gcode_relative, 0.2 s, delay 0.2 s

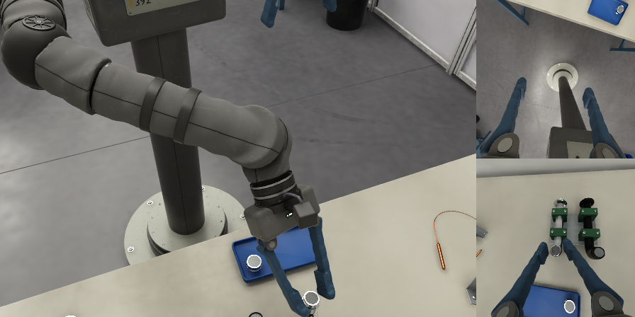R 795 -38 103, 64 5 -77, 10 -100 1, 33. L 374 181 311, 0 0 -100, 0 -100 0, 124. Camera 1003 -263 698, -62 31 -72, 45 89 0

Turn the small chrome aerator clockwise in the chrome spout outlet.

T1 G91 G1 X-0.3 Y-0.3 Z-0.3 A0.2 B0.1 C4.8 S33.2
T2 G91 G1 X0.0 Y-0.1 Z0.0
